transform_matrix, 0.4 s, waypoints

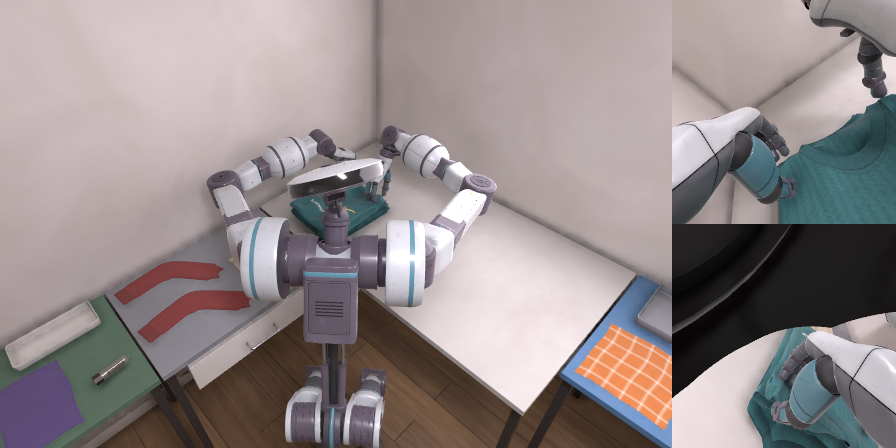R 742 -107 86, 0 -2 -100, -74 67 -2, 38, tips 21 29 153, 30 87 155, 6 87 154. L 885 43 82, 1 0 -100, -74 67 0, 39, tips 22 -28 154, 30 -87 155, 6 -87 154. Base. Camera -788 -133 1292, 74 10 -66, 9 -99 -5
right matrix: -0.675 -0.738 0.004 0.742 -0.738 0.675 -0.019 -0.107 0.012 -0.016 -1.000 0.086; gripper: 0.038; thumb: 0.021 0.029 0.153; index: 0.030 0.087 0.155; middle: 0.006 0.087 0.154
left matrix: -0.672 -0.740 0.007 0.885 -0.740 0.672 0.003 0.043 -0.007 -0.004 -1.000 0.082; gripper: 0.039; thumb: 0.022 -0.028 0.154; index: 0.030 -0.087 0.155; middle: 0.006 -0.087 0.154
base: 0.000 0.000 0.000

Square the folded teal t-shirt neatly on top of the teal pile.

right matrix: -0.675 -0.738 0.004 0.742 -0.738 0.674 -0.019 -0.107 0.011 -0.015 -1.000 0.070; thumb: 0.021 0.028 0.153
left matrix: -0.673 -0.740 0.007 0.885 -0.740 0.673 0.003 0.043 -0.007 -0.003 -1.000 0.070; thumb: 0.021 -0.028 0.154; middle: 0.006 -0.088 0.154
